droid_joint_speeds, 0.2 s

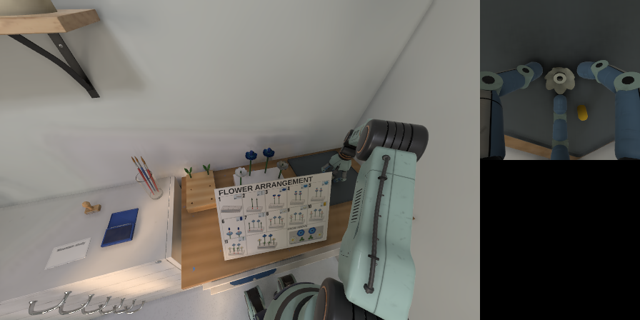R joints 44 53 71 8 50 -53, 424 -440 822, 1 0 -100, 100 6 1, 47, tips 0 -32 146, 27 16 146, -27 16 147. Torso joints 259. Base. Camera 50 187 1509, 66 -20 -72, -28 -96 0

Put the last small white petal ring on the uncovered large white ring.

[0.00, 0.00, 0.00, 0.00, 0.00, 0.00, 0.74, 0.000, 0.025, 0.000, -0.021, -0.010, 0.000, 0.021, -0.012, 0.001, 0.000, 0.000, 0.000, 0.00]
